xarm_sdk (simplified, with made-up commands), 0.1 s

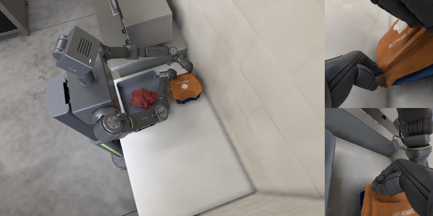R 490 200 65, 7 1 -100, 61 79 6, 0, tips 12 32 105, 18 43 106, 3 44 107, -10 38 102, -24 40 92. L 643 199 64, 42 -16 -89, -35 88 -32, 0, tips 13 -34 103, 19 -44 106, 3 -37 105, -10 -38 102, -23 -40 92. Base. Camera 252 -502 1208, 8 39 -92, 95 -32 -5
right.set_servo_cartesian([490.2, 200.0, 65.0, 176.8, 2.8, 142.2])
right.set_gripper_position(0)
right.move_thumb(12.3, 32.0, 105.3)
right.move_index(17.8, 43.5, 105.9)
right.move_middle(3.3, 44.3, 106.7)
right.move_ring(-10.2, 38.0, 102.1)
right.move_little(-23.6, 40.1, 92.1)
left.set_servo_cartesian([642.5, 198.9, 63.7, -160.1, 18.5, -151.9])
left.set_gripper_position(0)
left.move_thumb(13.3, -33.9, 102.9)
left.move_index(19.1, -44.4, 106.2)
left.move_middle(3.2, -37.5, 105.1)
left.move_ring(-10.3, -38.0, 102.2)
left.move_little(-23.1, -40.0, 91.9)
base.move(0.0, 0.0, 0.0)

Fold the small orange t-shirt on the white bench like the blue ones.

right.set_servo_cartesian([490.4, 200.6, 64.9, 176.8, 2.8, 142.2])
right.move_thumb(20.8, 79.0, 70.8)
right.move_index(14.7, 16.3, 89.4)
right.move_middle(4.5, 27.8, 96.7)
right.move_ring(-10.7, 38.9, 102.1)
right.move_little(-23.4, 40.5, 92.1)
left.set_servo_cartesian([642.3, 199.7, 63.3, -160.2, 18.6, -152.0])
left.set_gripper_position(1)
left.move_thumb(19.8, -72.9, 74.5)
left.move_index(13.5, -14.9, 88.2)
left.move_middle(5.3, -25.9, 97.0)
left.move_ring(-10.3, -38.9, 102.2)
left.move_little(-23.3, -40.2, 91.9)
base.move(-0.1, -0.1, 0.0)
